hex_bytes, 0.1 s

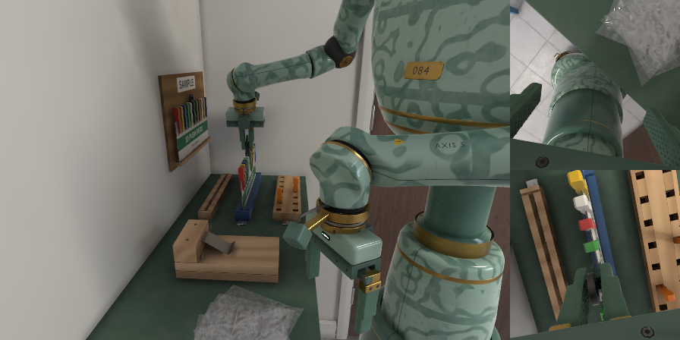R -27 245 936, 3 97 24, 99 0 -12, 13. L 115 331 373, 0 100 0, -39 0 92, 110. Base. Camera 1245, -1 33 94, 100 2 0

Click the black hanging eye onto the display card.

7FC814847800800800FFF800800800800800800000800800800
